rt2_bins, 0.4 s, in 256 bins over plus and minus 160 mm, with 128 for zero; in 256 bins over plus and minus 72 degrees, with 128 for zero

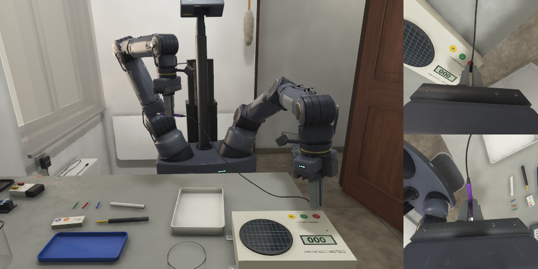R 323 -144 248, 0 0 -100, 89 -46 0, 9. L 689 212 95, 10 7 -99, -55 84 0, 7. Camera 1217 -98 454, -95 7 -31, 8 100 -3

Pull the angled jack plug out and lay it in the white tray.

0 128 128 128 128 128 125 255 127 128 172 127 124 131 254
